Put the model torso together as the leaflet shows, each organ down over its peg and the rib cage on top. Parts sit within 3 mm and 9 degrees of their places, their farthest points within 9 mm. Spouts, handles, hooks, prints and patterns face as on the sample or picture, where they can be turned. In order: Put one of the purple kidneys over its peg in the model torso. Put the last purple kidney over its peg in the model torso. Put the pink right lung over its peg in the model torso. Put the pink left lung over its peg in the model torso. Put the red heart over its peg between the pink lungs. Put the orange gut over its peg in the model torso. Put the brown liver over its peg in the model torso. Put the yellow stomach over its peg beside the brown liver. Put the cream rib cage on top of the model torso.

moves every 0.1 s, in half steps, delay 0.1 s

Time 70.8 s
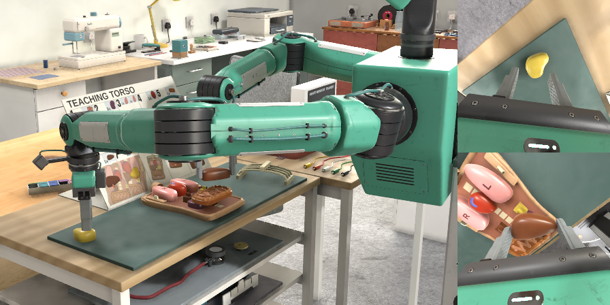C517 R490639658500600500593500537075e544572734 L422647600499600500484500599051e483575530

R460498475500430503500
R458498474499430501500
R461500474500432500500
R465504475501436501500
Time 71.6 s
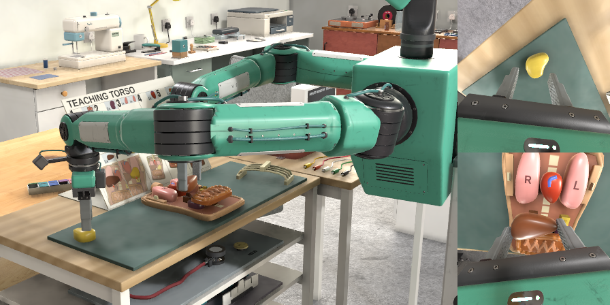C517 R475642649499600500533500594075e537577719 L422647600499600500484500599051e483575530

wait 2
R503496500
hold
R503502500 L503504500
R500512500500502500500 L504516502
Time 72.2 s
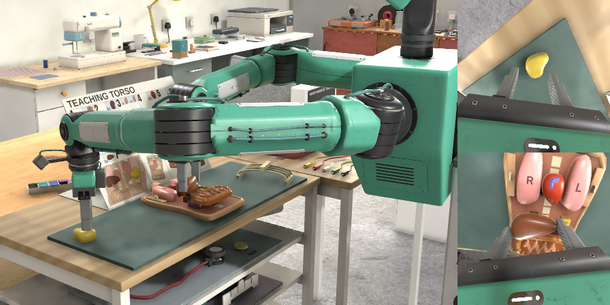C517 R475642649499600500532500595075e536578718 L422647600499600500484500599051e483575530

R500516500 L503526503
R500512500 L501528501
R501510501500500503490 L503522500500498500500
R504510502 L503512500
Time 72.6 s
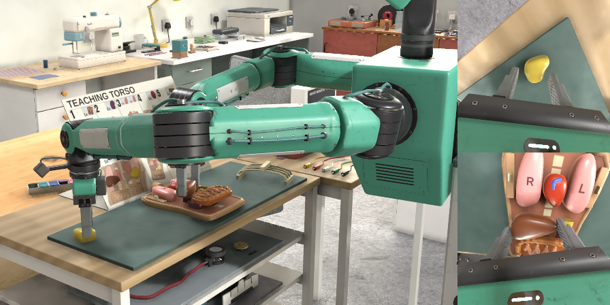C517 R475645649499600500533500594075e536579718 L422652600499600500484500599051e483577530

R504510502 L503504503501500501481
R503514500
R503518500 L501498499500500500500
L501498499499500499496
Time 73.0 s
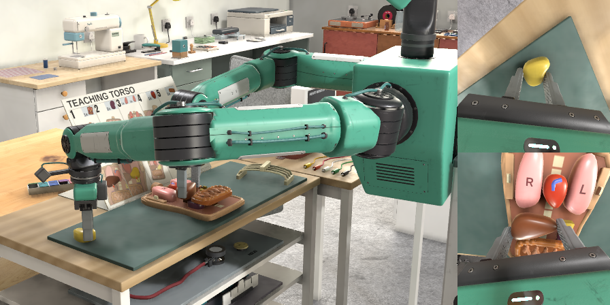C517 R475646649498600500533500594075e536580718 L422654600499600501484499599035e482578530

hold
L501498501500500500500
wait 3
R503504500
R503500500499500499510
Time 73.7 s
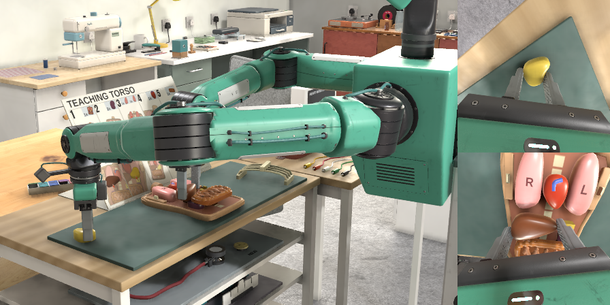C517 R475647649498600501533500594075e536580718 L422654600499600500484500599035e482578531

R503500500499500499509
hold
hold
R504492502 L503494500
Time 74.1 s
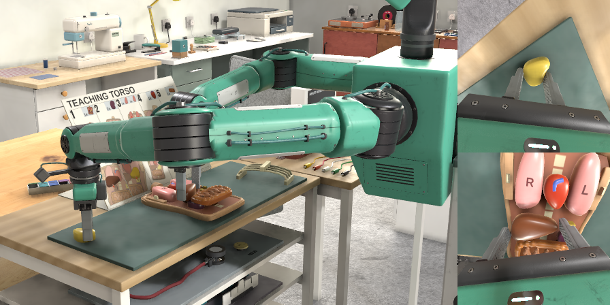C517 R475647649499600500533500594084e536581718 L422654600499600500484499599035e482578530

R504474504500502500500 L504476502
R510454510500508500492 L504450504500498500500
R532448533500526500500 L514424514500490500500
R555456561500548500491e531464570 L528416526500480500500e503468503
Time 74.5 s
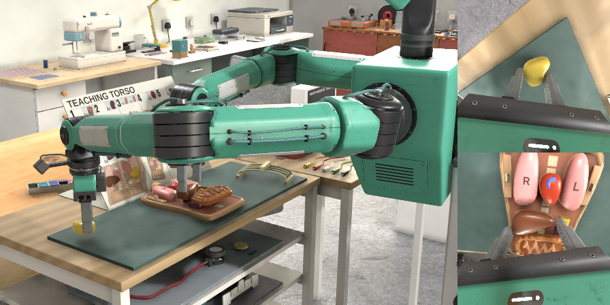C517 R476641650499600500538500593076e537578719 L422647600499600501482499598035e483576530

R570472580500562500500 L550438549500462500500e498472510
R576486585500566500492 L568470571500446500500e492480521
R576492585499568499500 L576492580500438500500e488488528
R576494585499568499491 L579498580501436499500e486488532
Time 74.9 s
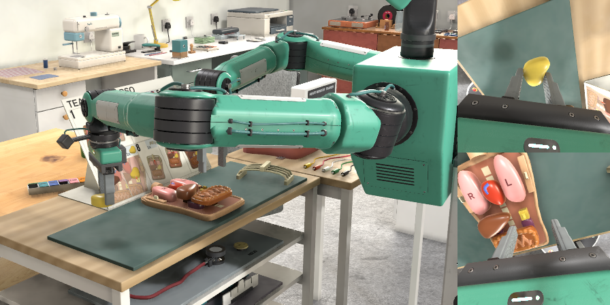C517 R489636664498600501570501572059e546571737 L432637610499600500458499591035e483570531

R576492585500568497500 L579498580501434499500
R579492585501570499492 L579498580500434500500
R577494587501570499500 L579498580500434500500
R577494587499568499488 L579498580500436500500e482486556
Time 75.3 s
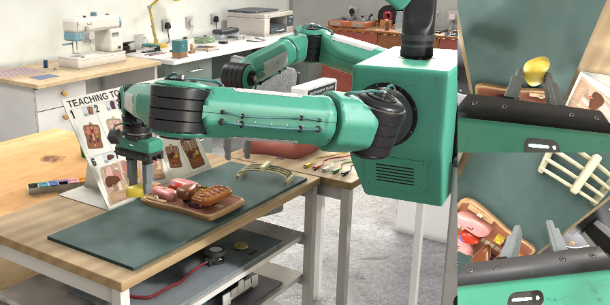C517 R507634684499600501598501522042e561568755 L450637628499600500417499556035e480567539

R576492585499568499500 L579498580501436499500e483480563
R573492580501564499500 L577496581501434499500
R556494562501550499500 L577496578500434500500
R539496543500536500500e552496528 L577498578500436500500
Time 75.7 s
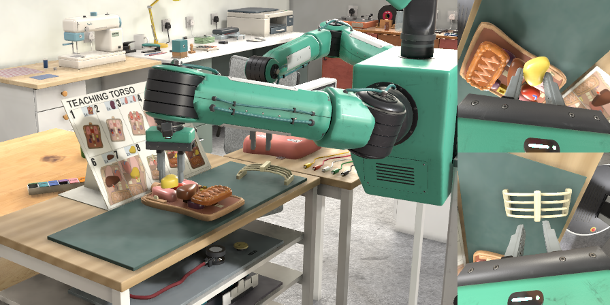C517 R523633701500600501597501474030e580567770 L467637645500600500401500511035e477564552

R521498522500518500500 L576502577500436500500
L570506571500440500500
R501498499501500499500 L551516551500456500500
L529526528501476499500
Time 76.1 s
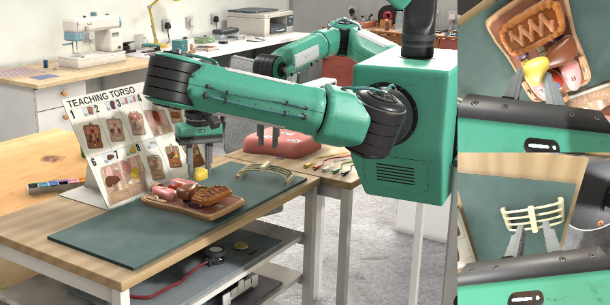C517 R527633705499600501593501463030e588566774 L483638661500600499405500467035e475561569

L512518510501490499500
hold
L501498499
hold
hold
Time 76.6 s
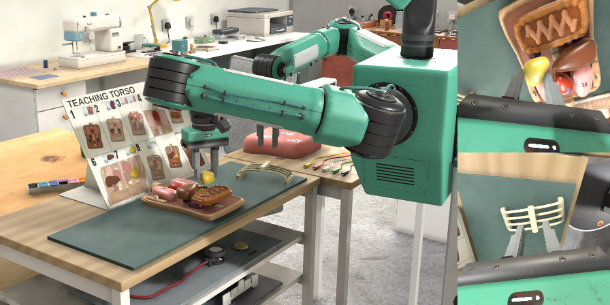C517 R527633705500600501593500463030e587566773 L485641663500600500408500461035e474562573

hold
hold
L500498497
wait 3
L501508499e500500506
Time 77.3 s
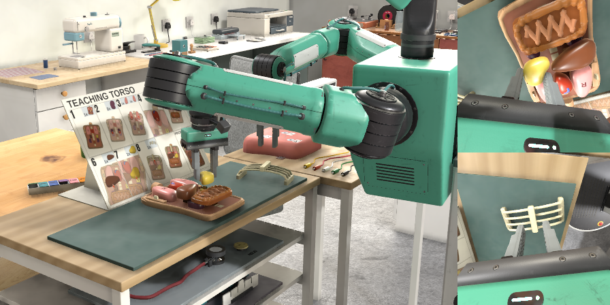C517 R527633705500600501593500463030e587566773 L485641663500600500408500461035e474562573

L500518500500500503500
L500518500
L501514499500500500490
L501512499
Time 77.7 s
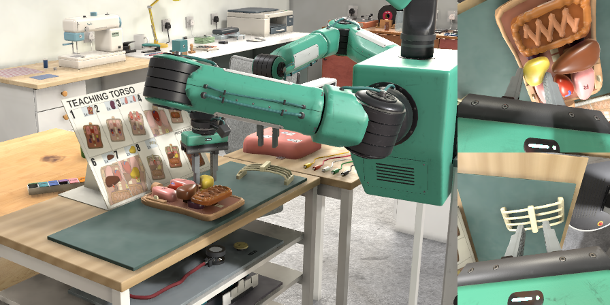C517 R527633705500600501593500463030e587566773 L485644663499600500408499461035e474563574

L501512499
L503512497
L503512497
hold
